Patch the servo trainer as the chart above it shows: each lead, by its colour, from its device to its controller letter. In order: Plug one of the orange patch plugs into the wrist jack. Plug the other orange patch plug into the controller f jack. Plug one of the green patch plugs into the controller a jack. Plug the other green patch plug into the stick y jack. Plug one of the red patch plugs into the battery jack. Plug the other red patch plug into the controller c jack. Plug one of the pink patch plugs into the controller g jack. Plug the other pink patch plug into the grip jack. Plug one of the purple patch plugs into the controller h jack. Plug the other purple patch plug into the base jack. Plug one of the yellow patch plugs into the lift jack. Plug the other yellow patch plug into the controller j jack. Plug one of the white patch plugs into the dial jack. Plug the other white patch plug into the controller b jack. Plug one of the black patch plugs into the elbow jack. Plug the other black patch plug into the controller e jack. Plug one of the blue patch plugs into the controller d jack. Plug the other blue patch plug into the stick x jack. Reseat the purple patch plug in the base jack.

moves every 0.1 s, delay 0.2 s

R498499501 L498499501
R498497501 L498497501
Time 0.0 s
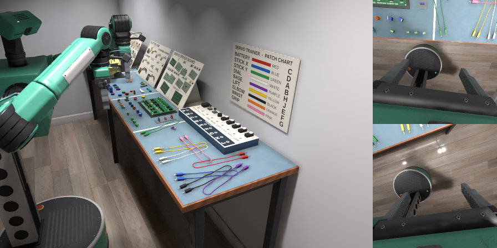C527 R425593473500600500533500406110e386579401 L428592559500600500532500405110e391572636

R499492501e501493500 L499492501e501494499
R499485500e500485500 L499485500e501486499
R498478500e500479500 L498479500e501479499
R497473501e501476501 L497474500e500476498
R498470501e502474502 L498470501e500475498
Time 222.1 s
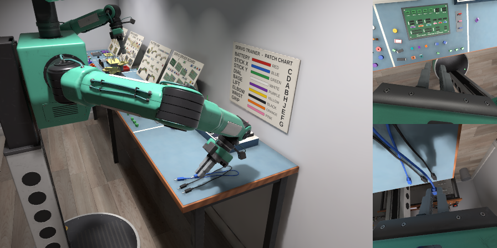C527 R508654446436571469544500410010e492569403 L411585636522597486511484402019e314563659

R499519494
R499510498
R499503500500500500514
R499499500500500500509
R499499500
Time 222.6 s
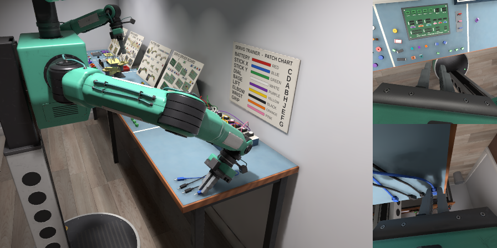C527 R509665442438571466548500412010e493572404 L411585635522597486511484402019e314563659

hold
R499498500
R500490502
R500480505501499500500
R495473512501496500500
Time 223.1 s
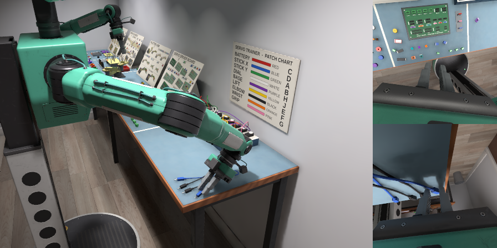C527 R509664442438570466548500412019e493572404 L411585635522597486511484402019e314563659

R488472520500493500500
R480482526499491500500e508490513
R477495527500491500500
R480507521
R487511512500498500500
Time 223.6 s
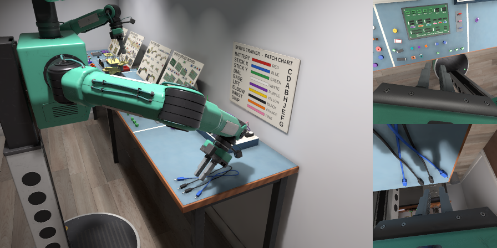C527 R504654452442571460557500418019e495567407 L411585635522597486511484402019e314563659

R493508504
hold
hold
hold
R495504496
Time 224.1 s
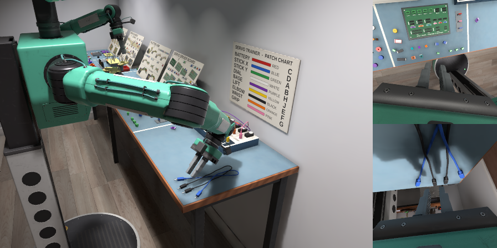C527 R499657456443571458560500420019e496569409 L411585635522597486511484402019e314563659

R490508492500501500500
R487514489500502500500
R487516489
R490516492
R494512495
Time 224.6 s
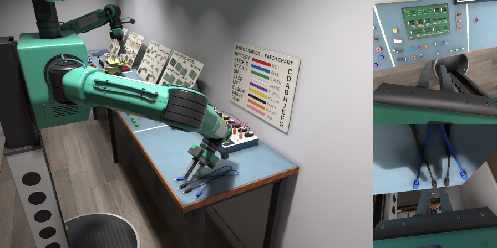C527 R495662453443571459558500419019e494571406 L411585635522597486511484402019e314563659

R497507498
R499501499500500500481
hold
hold
hold
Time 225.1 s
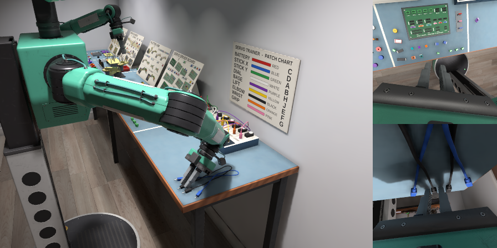C527 R494665452443571459558500419010e494573406 L411585636522597486511484402019e314563659

hold
R499494500
R500486500
R504476503501501499500
R508467506502501498500e498484495
R513458510506500493500e494478490
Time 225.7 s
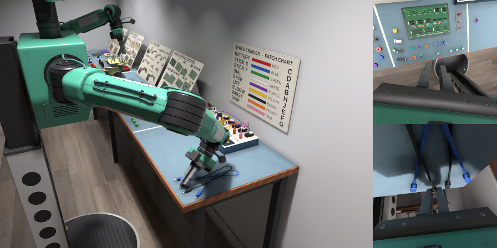C527 R494660452443571459558500418010e493571404 L411585636522597486511484402019e314563659

R519451514510499487500
R526447518513499482500
R532446521515500479500
R536447522516500478500
R537447522516500478500e488482487
